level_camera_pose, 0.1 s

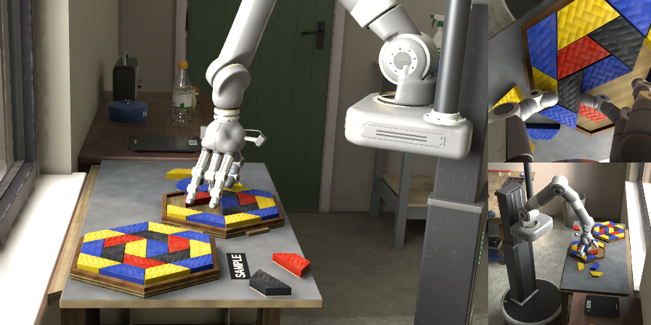R -23 580 1755, 0 100 0, -41 0 -91, 36, tips 0 -31 158, 30 114 166, 0 28 160, -30 113 166. Base. Camera 1465, 1 28 96, 100 -5 0
R494645689500600500459500409036t500500500i500500500m500500500r500500500 B500500500

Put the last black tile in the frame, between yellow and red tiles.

R495643687500600500458500409043t500498500i500506495m500504500r500507495
